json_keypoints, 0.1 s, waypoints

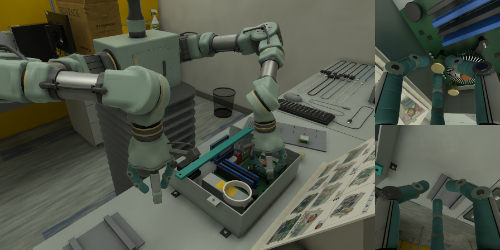R 496 -303 184, 0 0 -100, 1 -100 0, 32, tips 0 -24 146, 21 12 147, -21 12 147. L 588 64 65, 23 5 -97, -97 -7 -23, 30, tips 0 23 147, 20 -11 147, -20 -12 147. Base. Camera 840 -520 587, -63 59 -51, 69 72 -2
{"right": {"points": [496.4, -303.5, 304.1, 495.8, -277.0, 184.2, 496.4, -329.0, 184.0], "thumb": [0.0, -23.9, 146.2], "index": [20.8, 12.0, 146.6], "middle": [-20.9, 12.2, 147.1]}, "left": {"points": [561.2, 57.7, 181.5, 563.9, 61.7, 58.9, 612.8, 65.4, 70.5], "thumb": [0.0, 23.2, 146.6], "index": [20.3, -11.4, 146.7], "middle": [-20.0, -11.6, 146.8]}, "base": [0.0, 0.0, 0.000]}

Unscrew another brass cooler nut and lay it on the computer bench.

{"right": {"points": [496.4, -302.8, 304.6, 496.0, -276.3, 184.7, 495.9, -328.6, 184.6], "thumb": [0.0, -24.0, 146.3], "index": [20.8, 12.2, 145.8], "middle": [-20.7, 12.2, 147.1]}, "left": {"points": [560.4, 57.9, 179.9, 563.5, 64.6, 57.6, 612.0, 62.4, 68.8], "index": [20.8, -11.5, 146.9], "middle": [-19.8, -11.1, 146.8]}, "base": [0.1, 0.5, 0.001]}
